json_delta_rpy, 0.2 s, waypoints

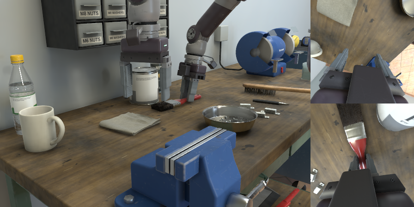R 595 -85 16, 4 23 -97, 99 -17 0, 25. L 428 298 141, 0 0 -100, -94 -33 0, 83. Camera -42 782 319, 65 -71 -29, -74 -67 -2

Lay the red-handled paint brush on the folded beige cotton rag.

{"right": {"position": {"x": -1.0, "y": 7.2, "z": 23.3}, "rotation": {"roll": 0.0, "pitch": 0.0, "yaw": -0.3}, "grip": 0.00}, "left": {"position": {"x": 0.1, "y": 0.1, "z": 0.0}}}
